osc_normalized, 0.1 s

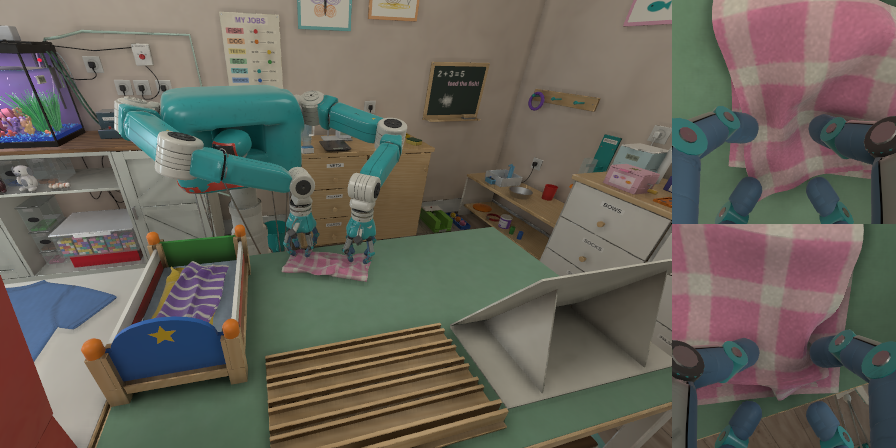R 400 75 23, -1 0 -100, -99 -16 1, 43, tips 0 -28 123, 29 0 123, 0 29 123, -29 0 123. L 500 213 23, 0 0 -100, 15 -99 0, 43, tips 0 28 123, 29 0 123, 0 -28 123, -29 0 123. Base. Camera 1117 -187 546, -77 40 -50, 45 89 3

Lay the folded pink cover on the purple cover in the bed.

[-0.001, -0.001, 0.049, 0.000, 0.000, 0.000, 0.31, 0.000, 0.000, 0.000, 0.000, 0.000, 0.000, 0.000, 0.000, 0.000, 0.000, 0.000, 0.000, 0.004, 0.001, 0.047, 0.000, 0.000, 0.000, 0.32, 0.000, 0.000, 0.000, 0.000, 0.000, 0.000, 0.000, 0.000, 0.000, 0.000, 0.000, 0.000, 0.000, 0.000, 0.000]
